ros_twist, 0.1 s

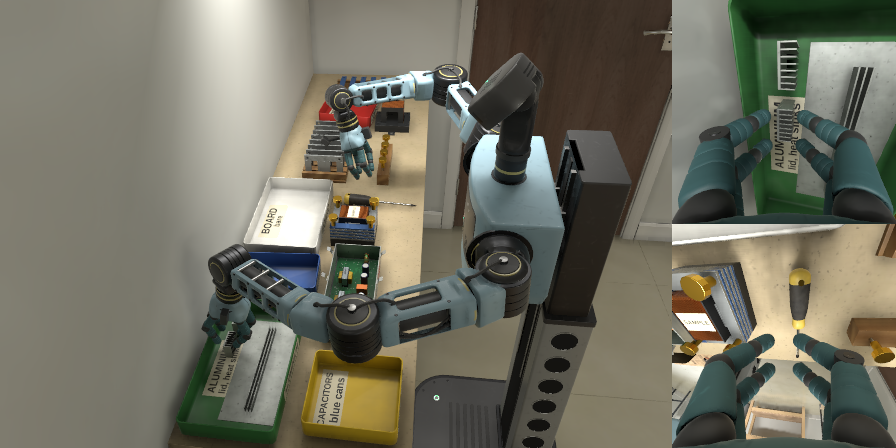R 390 -365 128, -30 15 -94, -6 -99 -14, 18, tips 19 -17 131, 19 17 131, -19 18 131, -19 -18 131. L 630 201 60, 18 0 -98, -98 -1 -18, 26, tips 18 21 131, 19 -21 131, -19 -21 131, -19 21 131. Base. Camera 225 1000 1069, 14 -76 -64, -99 -15 -5

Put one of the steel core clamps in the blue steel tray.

right_twist: {linear: {x: 0.005, y: 0.265, z: -0.003}, angular: {x: -0.05, y: -0.04, z: -0.99}}
right_gripper: {position: 0.000}
right_thumb: {thumb_x: 0.000, thumb_y: -0.116, thumb_z: 0.058}
right_index: {index_x: 0.000, index_y: 0.157, index_z: 0.096}
right_middle: {middle_x: 0.000, middle_y: 0.165, middle_z: 0.106}
right_ring: {ring_x: 0.000, ring_y: -0.170, ring_z: 0.098}
left_twist: {linear: {x: -0.076, y: 0.063, z: 0.104}, angular: {x: 0.00, y: 0.00, z: 0.00}}
left_gripper: {position: 0.026}
left_thumb: {thumb_x: 0.000, thumb_y: 0.000, thumb_z: 0.000}
left_index: {index_x: 0.000, index_y: 0.000, index_z: 0.000}
left_middle: {middle_x: 0.000, middle_y: 0.000, middle_z: 0.000}
left_ring: {ring_x: 0.000, ring_y: 0.000, ring_z: 0.000}
cmd_vel: {linear: {x: 0.000, y: 0.000}, angular: {z: 0.00}}
